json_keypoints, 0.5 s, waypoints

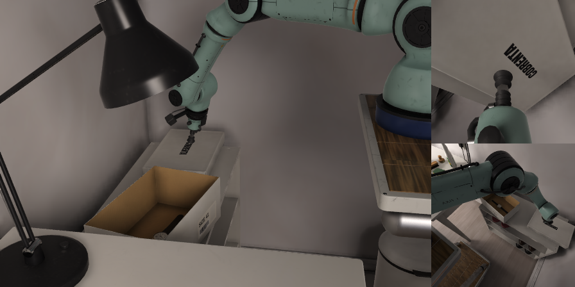R 830 -511 86, 23 -18 -96, 85 -44 29, 40. Camera 469 877 703, 18 -90 -40, -98 -19 -2
{"arm": {"points": [802.8, -488.8, 201.0, 804.7, -497.7, 77.7, 855.9, -523.8, 94.9]}}

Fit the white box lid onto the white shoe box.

{"arm": {"points": [821.2, -512.7, 155.4, 823.7, -518.0, 35.1, 841.3, -527.2, 37.5]}}
